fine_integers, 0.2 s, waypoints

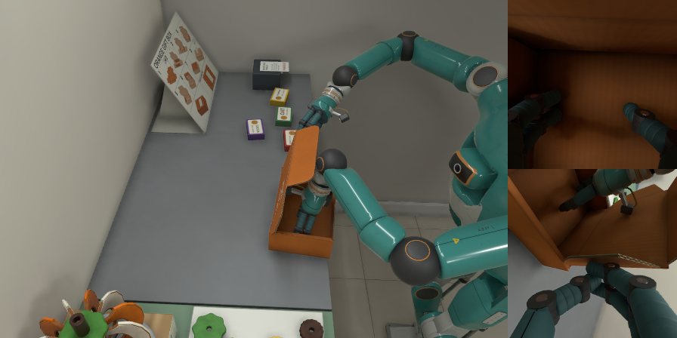R 549 -156 157, 53 70 -48, 29 39 87, 0, tips 0 1 142, 12 1 145, -12 2 144. L 552 43 21, 26 1 -97, -13 -99 -4, 69, tips 0 44 146, 12 -43 147, -12 -43 147. Base. Camera 639 808 920, 4 -74 -67, -100 -5 0
54910,-15560,15671,7767,23339,13732,0,0,131,14213,1152,122,14490,-1151,225,14432,55248,4268,2149,-30851,2048,-4050,6943,0,4384,14558,1152,-4278,14691,-1151,-4260,14689,0,0,0

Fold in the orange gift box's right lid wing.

54584,-13169,15470,7752,23406,13774,31,0,2313,12658,1152,-1885,13253,-1152,-1594,13406,55073,4254,433,-31079,1948,-3870,7149,0,4742,14635,1151,-4316,14692,-1152,-3870,14908,-1,-4,0
